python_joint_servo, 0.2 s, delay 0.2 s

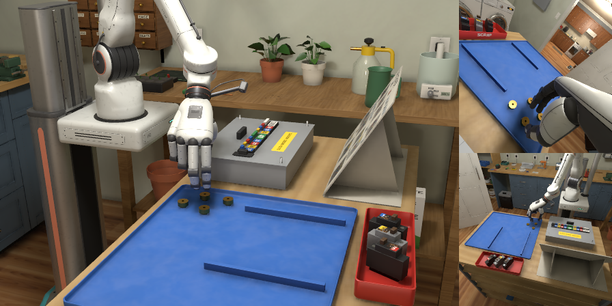R joints 26 12 130 -76 35 99, 469 -297 67, 0 0 -100, 24 -97 0, 40, tips 21 36 176, 34 97 178, 9 97 178, -14 57 94, -30 56 84. Torso joints 578. Base. Camera 950 -1407 599, -32 87 -36, 94 34 -2
arm.servo_j([0.450, 0.206, 2.265, -1.327, 0.613, 1.722])
arm.gripper.move(0.040)
arm.move_thumb(0.021, 0.036, 0.176)
arm.move_index(0.034, 0.097, 0.178)
arm.move_middle(0.009, 0.097, 0.178)
arm.move_ring(-0.014, 0.057, 0.094)
arm.move_little(-0.030, 0.056, 0.084)
torso.move(0.578)
base.move(0.000, 0.000, 0.000)

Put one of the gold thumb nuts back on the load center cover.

arm.servo_j([0.449, 0.221, 2.266, -1.348, 0.607, 1.751])
arm.move_middle(0.009, 0.097, 0.177)
